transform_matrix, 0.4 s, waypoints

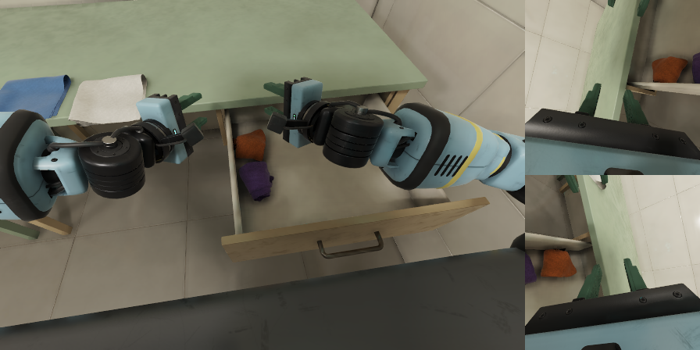R 589 -81 876, 85 43 -29, 33 -1 94, 41. L 587 75 869, 84 -45 -31, -35 -1 -94, 41. Base. Head -8 58. Camera 216 -10 1180, 52 -7 -85, -14 -99 0
right matrix: -0.406 0.329 0.853 0.589 0.901 -0.010 0.433 -0.081 0.151 0.944 -0.292 0.876; gripper: 0.041
left matrix: -0.416 -0.347 0.840 0.587 -0.895 -0.008 -0.447 0.075 0.162 -0.938 -0.307 0.869; gripper: 0.041
base: 0.000 0.000 0.000
head: -0.140 1.014

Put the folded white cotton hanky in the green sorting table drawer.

right matrix: -0.406 0.329 0.853 0.589 0.901 -0.010 0.433 -0.080 0.150 0.944 -0.292 0.876
left matrix: -0.417 -0.347 0.840 0.587 -0.895 -0.008 -0.447 0.076 0.162 -0.938 -0.307 0.869
base: 0.000 0.060 0.000
head: -0.139 1.012
